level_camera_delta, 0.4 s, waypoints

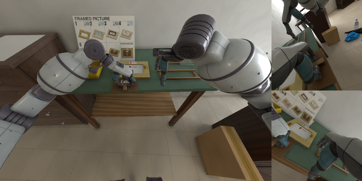R 134 325 386, -1 100 0, -3 0 100, 110, tips 21 -7 154, 30 123 155, 6 123 154. L -64 412 381, 1 100 0, -100 1 -7, 9, tips 24 -36 133, 28 -75 135, 9 -56 78. Base. Camera 415, 0 77 64, 100 0 0

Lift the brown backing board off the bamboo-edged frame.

R500500500500500500499t500500500i500500500m500500500 L500501500500500500524t500517501i497478500m500501508 B500500500
